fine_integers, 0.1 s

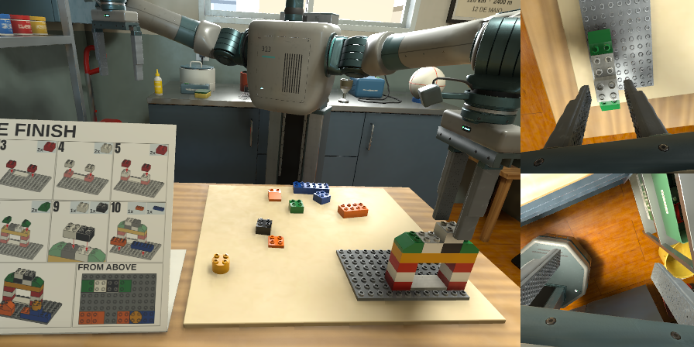R 484 -358 271, 0 0 -100, 0 -100 0, 128. L 656 529 141, 0 0 -100, -87 -50 0, 47. Base. Camera 1198 438 399, -83 -39 -39, -44 90 5
48388,-35841,27133,31415,1,-31,12800,65648,52909,14116,-27142,15764,-1,4657,0,0,0

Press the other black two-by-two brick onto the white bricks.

48376,-35861,27123,31420,0,-15,12800,65514,49642,15960,-27008,16007,2,4801,2,4,3
